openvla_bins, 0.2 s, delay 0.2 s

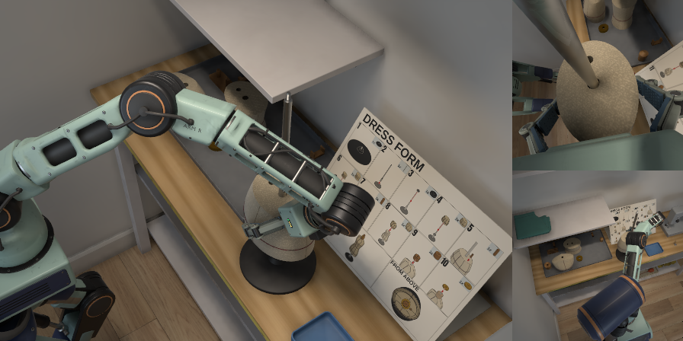R 43 85 1252, -37 8 92, 83 -41 37, 138. Base. Camera 1168, 1 -66 -75

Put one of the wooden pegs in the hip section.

135 125 108 128 132 130 255 128 128 128
